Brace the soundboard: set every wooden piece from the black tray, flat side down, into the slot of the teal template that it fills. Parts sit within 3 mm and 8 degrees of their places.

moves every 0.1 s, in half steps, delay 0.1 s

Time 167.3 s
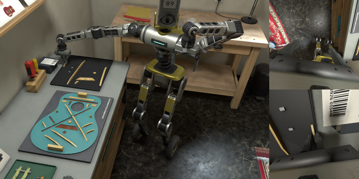C540 R364794679500600500401500511014e434723679 L569695532500600500415500552110e634652562

hold
hold
R500500500500500500486
hold
hold
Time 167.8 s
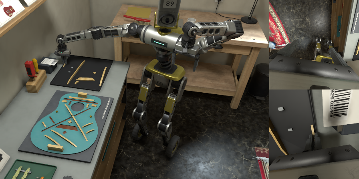C540 R364794680500600500401500511006e434723678 L570695532500600500415500552110e634652562

hold
hold
hold
R500486500
R500464496
R506436478500492500500
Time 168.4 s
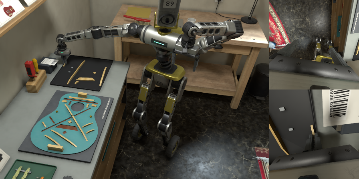C540 R364791679500600500401500511006e434721681 L569695532500600500415500552110e634652562

R517418457500484500500
R526428436500480500500
R530452422497476499500
R531478415497476499500
R530494413500476500500
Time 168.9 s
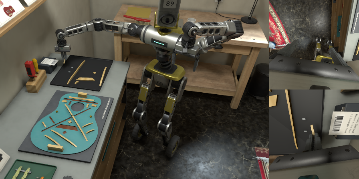C540 R370775661500600500400500492006e436711690 L569695532500600500415500552110e634652562

R532500412500476500500
R531500410499476498500
R530500413500476500500
R530500413498476501500
R532500412500476500500
